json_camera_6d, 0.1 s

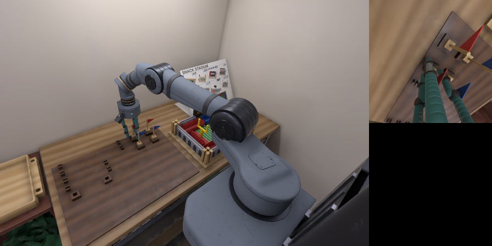R -271 59 971, -6 78 62, 92 -20 34, 45. Base. Camera 719, 6 -77 -63
{"arm": {"position": [-0.271, 0.059, 0.971], "rotation": [-0.390, -0.594, 0.704, 0.919, -0.202, 0.338], "gripper": 0.045}, "base": [0.000, 0.000, 0.000]}

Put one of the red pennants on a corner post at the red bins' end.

{"arm": {"position": [-0.271, 0.059, 0.971], "rotation": [-0.390, -0.594, 0.704, 0.919, -0.202, 0.339], "gripper": 0.019}, "base": [0.000, 0.000, 0.000]}
